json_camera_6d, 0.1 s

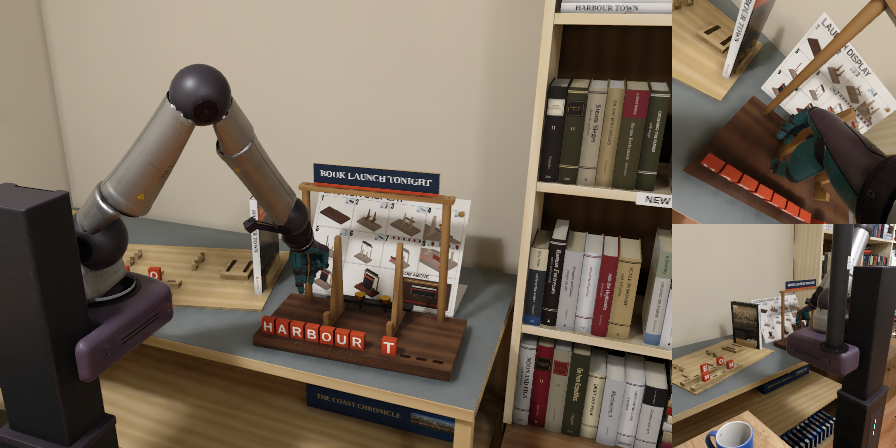R -73 136 1492, 2 93 36, 27 -35 90, 32, tips 15 23 124, 24 70 125, 7 70 125, -10 41 66, -21 39 59. Base. Camera 802, -1 -93 -36
{"arm": {"position": [-0.073, 0.136, 1.492], "rotation": [-0.962, -0.078, 0.261, 0.271, -0.352, 0.896], "gripper": 0.032, "thumb": [0.015, 0.023, 0.124], "index": [0.024, 0.070, 0.125], "middle": [0.007, 0.070, 0.125], "ring": [-0.010, 0.041, 0.066], "little": [-0.021, 0.039, 0.059]}, "base": [0.000, 0.000, 0.000]}

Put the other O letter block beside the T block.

{"arm": {"position": [-0.133, 0.117, 1.528], "rotation": [-0.968, -0.065, 0.242, 0.250, -0.348, 0.903], "gripper": 0.032, "thumb": [0.015, 0.022, 0.124], "index": [0.024, 0.071, 0.125], "middle": [0.007, 0.070, 0.125], "ring": [-0.010, 0.040, 0.065], "little": [-0.021, 0.039, 0.059]}, "base": [0.000, 0.000, 0.000]}
